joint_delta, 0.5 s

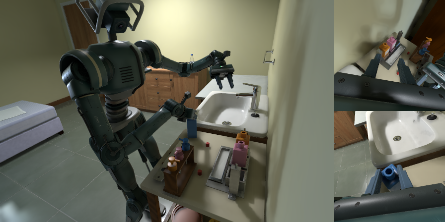R joints 27 15 -58 111 -131 58 -19, 344 137 127, 10 82 -57, 99 -12 1, 37. L joints 36 57 -25 110 -85 60 -30, 502 194 285, 42 -74 -53, -87 -49 -1, 42. Torso joints 447. Base. Camera 642 -641 546, -45 79 -42, 88 46 -8

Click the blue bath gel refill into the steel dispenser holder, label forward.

R504499504510498511512477 B500500500
